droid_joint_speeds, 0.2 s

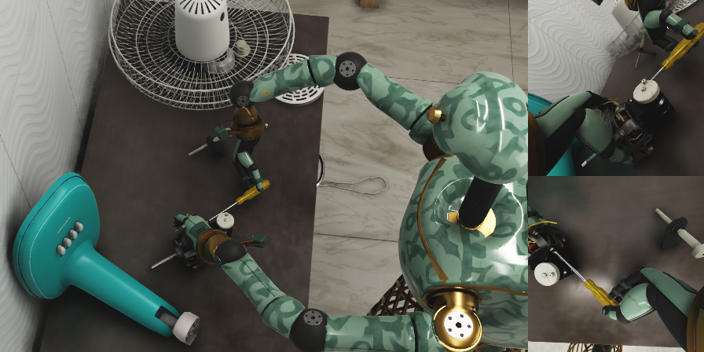R joints 101 37 52 59 144 74 -124, 425 -170 48, -49 75 -44, 37 -28 -89, 10, tips 13 26 104, 17 49 106, 3 49 105. L joints 92 10 73 62 92 29 -171, 532 -37 48, 13 -10 -99, -68 72 -17, 71, tips 3 1 103, 19 -84 106, 4 -81 105. Torso joints 568. Camera 373 714 1615, 2 -50 -86, -100 -9 3

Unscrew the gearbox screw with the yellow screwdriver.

[-0.27, -0.20, 0.12, -0.58, 0.22, 0.35, -0.22, 0.99, 0.000, 0.000, 0.000, 0.000, 0.000, 0.000, 0.000, 0.000, 0.000, 0.00, 0.00, 0.00, 0.00, 0.00, 0.00, 0.00, 0.31, 0.000, 0.000, 0.000, 0.000, 0.000, 0.000, 0.000, 0.000, 0.000, 0.000]
